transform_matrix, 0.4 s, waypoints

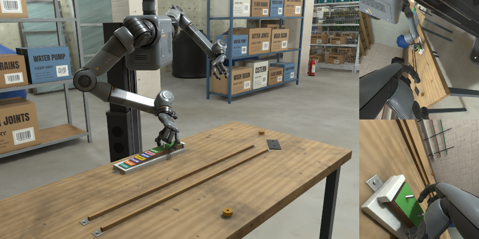R 198 -365 39, -30 -46 -84, 76 -65 8, 36, tips 17 10 113, 27 82 114, 6 44 74, -13 40 66. L 384 301 218, 47 -26 -84, 35 93 -9, 36, tips 17 -10 113, 27 -82 114, 6 -44 74, -13 -40 66. Base. Camera 532 -1569 525, -21 94 -28, 98 21 -2
right matrix: 0.575 0.760 -0.303 0.198 0.612 -0.645 -0.457 -0.365 -0.542 0.077 -0.837 0.039; gripper: 0.036; thumb: 0.017 0.010 0.113; index: 0.027 0.082 0.114; middle: 0.006 0.044 0.074; ring: -0.013 0.040 0.066
left matrix: -0.811 0.346 0.472 0.384 0.248 0.934 -0.258 0.301 -0.530 -0.093 -0.843 0.218; gripper: 0.036; thumb: 0.017 -0.010 0.113; index: 0.027 -0.082 0.114; middle: 0.006 -0.044 0.074; ring: -0.013 -0.040 0.066
base: 0.000 0.000 0.000

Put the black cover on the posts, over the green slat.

right matrix: 0.575 0.760 -0.303 0.212 0.612 -0.646 -0.457 -0.359 -0.542 0.077 -0.837 0.077; index: 0.027 0.082 0.115
left gripper: 0.037; middle: 0.006 -0.044 0.075; ring: -0.013 -0.041 0.066
